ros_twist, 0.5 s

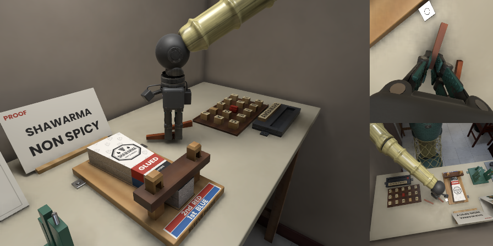R 844 -14 28, 0 0 -100, 68 -73 0, 11. Camera 456 427 361, 55 -70 -46, -78 -62 1

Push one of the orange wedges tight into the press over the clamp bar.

twist: {linear: {x: -0.052, y: 0.041, z: 0.193}, angular: {x: 0.00, y: 0.01, z: -0.09}}
gripper: {position: 0.000}
